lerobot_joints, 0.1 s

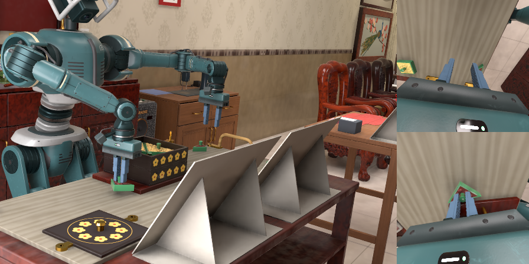R joints 98 39 -119 97 -86 66 -40, 473 -191 904, 0 0 -100, -99 -10 0, 14. L joints 87 70 -86 104 90 -92 -57, 434 363 1001, -1 0 -100, -100 1 1, 40. Torso joints 432. Base. Camera 1483 -1350 1406, -53 82 -22, 83 56 9
{"right_j1.pos": 98.2, "right_j2.pos": 38.5, "right_j3.pos": -118.6, "right_j4.pos": 96.9, "right_j5.pos": -85.9, "right_j6.pos": 65.8, "right_j7.pos": -40.1, "right_grip.pos": 13, "left_j1.pos": 87.3, "left_j2.pos": 69.9, "left_j3.pos": -86.2, "left_j4.pos": 103.7, "left_j5.pos": 89.8, "left_j6.pos": -91.7, "left_j7.pos": -56.7, "left_grip.pos": 36, "t1.pos": 431.7, "forward.pos": 0.0, "left.pos": 0.0, "turn_left.pos": 0.0}

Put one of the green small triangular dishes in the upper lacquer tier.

{"right_j1.pos": 103.2, "right_j2.pos": 40.3, "right_j3.pos": -115.9, "right_j4.pos": 99.2, "right_j5.pos": -82.3, "right_j6.pos": 71.3, "right_j7.pos": -40.1, "right_grip.pos": 0, "left_j1.pos": 87.3, "left_j2.pos": 70.0, "left_j3.pos": -86.2, "left_j4.pos": 103.7, "left_j5.pos": 89.9, "left_j6.pos": -91.6, "left_j7.pos": -56.7, "left_grip.pos": 36, "t1.pos": 432.0, "forward.pos": -0.1, "left.pos": 0.0, "turn_left.pos": 0.0}
